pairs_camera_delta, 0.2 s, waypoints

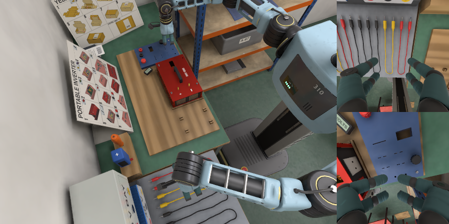R -2 -383 1076, 6 44 90, -11 -89 44, 16, tips 19 -16 109, 19 16 109, -19 16 109, -19 -16 109. L 60 234 677, 6 44 90, -37 -83 43, 60, tips 19 38 131, 19 -38 131, -19 -38 131, -19 37 131. Base. Camera 896, -6 -43 -90

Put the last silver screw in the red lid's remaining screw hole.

R: position x=+12 y=-47 z=+37 rotation rx=+1.3 ry=+5.8 rz=+11.6 grip=+1 thumb thumb_x=+0 thumb_y=+0 thumb_z=+0 index index_x=+0 index_y=+0 index_z=+0 middle middle_x=+0 middle_y=+0 middle_z=+0 ring ring_x=+0 ring_y=+0 ring_z=+0 | L: position x=+0 y=+0 z=+0 grip=-1 thumb thumb_x=+0 thumb_y=+0 thumb_z=+0 index index_x=+0 index_y=+0 index_z=+0 middle middle_x=+0 middle_y=+0 middle_z=+0 ring ring_x=+0 ring_y=+0 ring_z=+0 | base forward=+0 left=+0 turn_left=+0.0
